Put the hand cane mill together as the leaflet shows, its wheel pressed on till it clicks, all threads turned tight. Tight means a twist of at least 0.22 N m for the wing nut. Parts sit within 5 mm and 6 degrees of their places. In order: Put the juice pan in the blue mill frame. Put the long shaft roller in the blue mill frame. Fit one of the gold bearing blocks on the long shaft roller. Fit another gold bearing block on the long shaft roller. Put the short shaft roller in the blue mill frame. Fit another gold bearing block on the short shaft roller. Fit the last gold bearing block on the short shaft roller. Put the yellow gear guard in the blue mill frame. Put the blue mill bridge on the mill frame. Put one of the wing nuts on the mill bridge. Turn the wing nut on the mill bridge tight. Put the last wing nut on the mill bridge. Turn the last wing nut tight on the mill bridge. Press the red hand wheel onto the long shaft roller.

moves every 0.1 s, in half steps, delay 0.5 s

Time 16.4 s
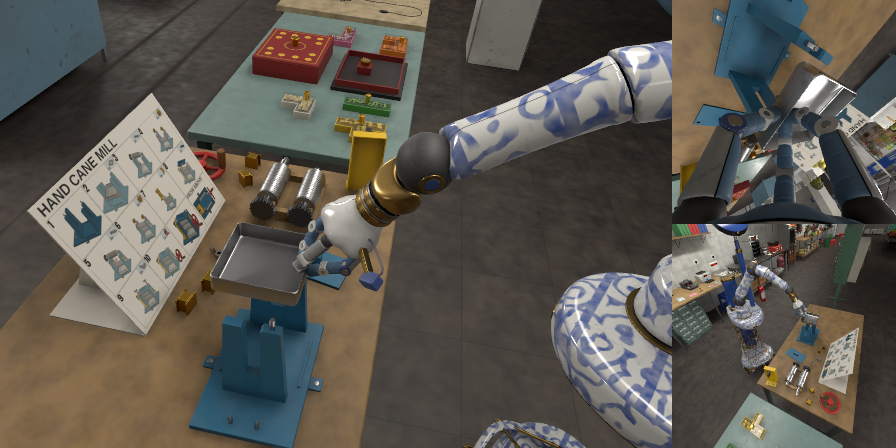C540 R499638387445583511419444515003t500488647i506505647m493505647e606550380

R506514500501498502500
R508532501503498500500
R507552499502500499500
R503566500500500497500
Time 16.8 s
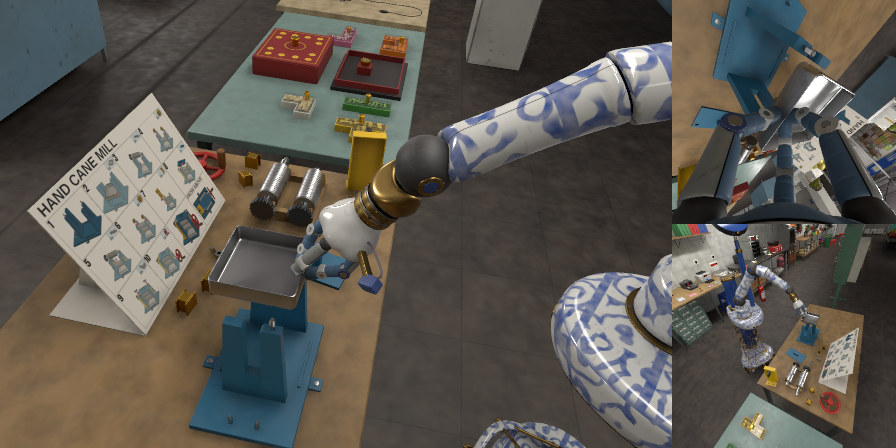C540 R499638386445583510419444515003t500488647i506505647m493505647e606551380

R501580502499500493500
R501586502498500491500
R500588500498500491500
R500586500498500491500
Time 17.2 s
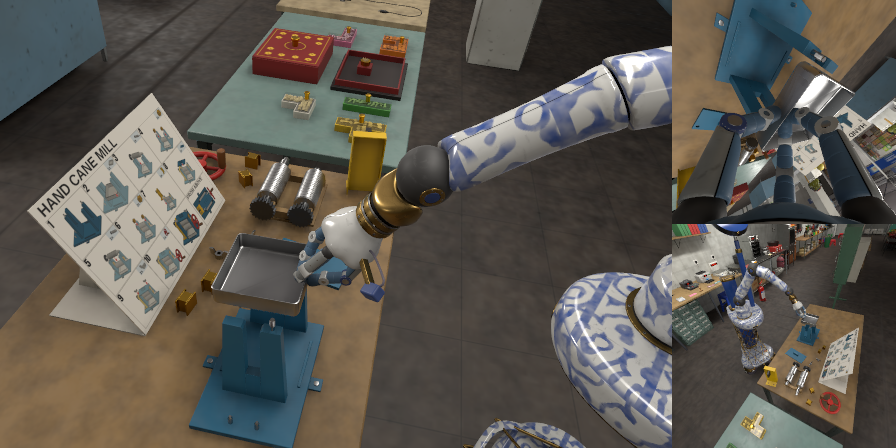C540 R500643386445583511418444514003t500488647i506505647m493505647e605551379

R500582500498500491500
R500574500499500493500
R500560500
R500548500
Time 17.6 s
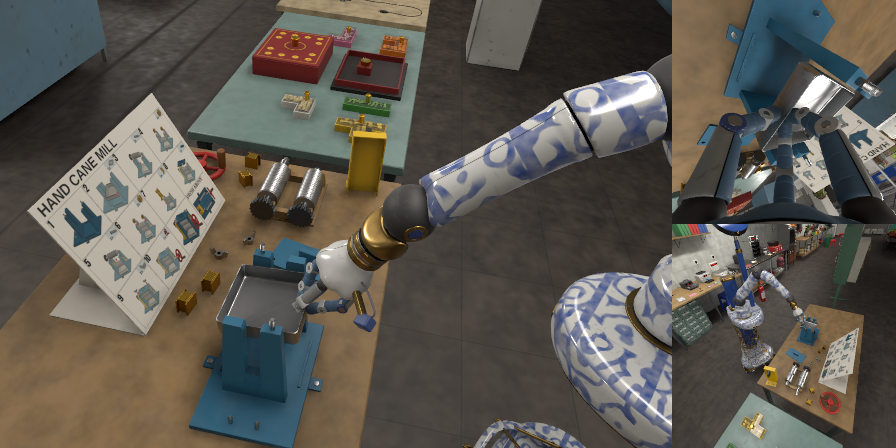C540 R500660386450586510416449515003t500488647i506505647m493505647e598557378

R503540500500500500500
R501536502
R496526501
R493516501500500503500
